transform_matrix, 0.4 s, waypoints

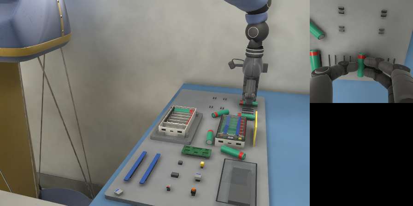R 886 66 23, 0 0 -100, 12 99 0, 11, tips 0 -18 159, 15 16 160, -15 16 160. Base. Camera 739 -1048 433, -17 92 -36, 98 18 0
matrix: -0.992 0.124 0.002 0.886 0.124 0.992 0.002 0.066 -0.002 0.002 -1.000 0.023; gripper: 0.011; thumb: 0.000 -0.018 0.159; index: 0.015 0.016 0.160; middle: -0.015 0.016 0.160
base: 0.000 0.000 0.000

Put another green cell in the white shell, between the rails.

matrix: -0.998 -0.063 -0.004 0.873 -0.063 0.998 0.021 0.050 0.002 0.021 -1.000 0.062; gripper: 0.000; thumb: 0.000 -0.015 0.156; index: 0.015 0.013 0.158; middle: -0.015 0.012 0.158
